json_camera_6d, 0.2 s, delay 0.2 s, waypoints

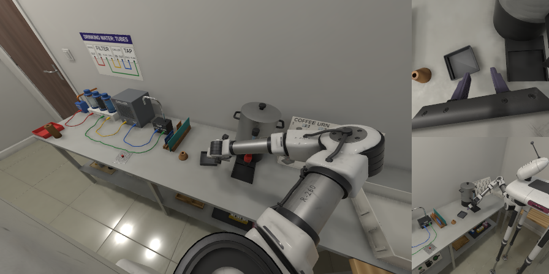R 75 114 762, 11 29 95, 98 14 -16, 45. Base. Camera 716, 0 -74 -68
{"arm": {"position": [0.075, 0.114, 0.762], "rotation": [0.176, -0.947, 0.270, 0.978, 0.137, -0.158], "gripper": 0.045}, "base": [0.000, 0.000, 0.000]}

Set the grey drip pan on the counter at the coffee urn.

{"arm": {"position": [0.067, 0.118, 0.768], "rotation": [0.046, -0.957, 0.286, 0.999, 0.037, -0.038], "gripper": 0.045}, "base": [-0.001, 0.000, -0.001]}
